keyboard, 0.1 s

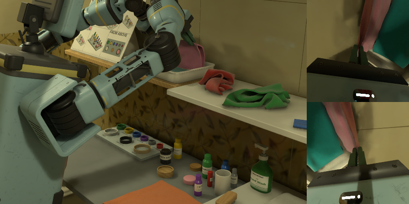R 146 302 1661, 53 73 43, 56 -69 46, 4. L 37 304 1796, 53 73 43, -57 68 -46, 6. Base. Camera 832, 0 31 95, 100 0 0

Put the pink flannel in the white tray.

R> a5 f5 s4 k1 j1 x1 L> a5 f5 s4 k1 j1 x1
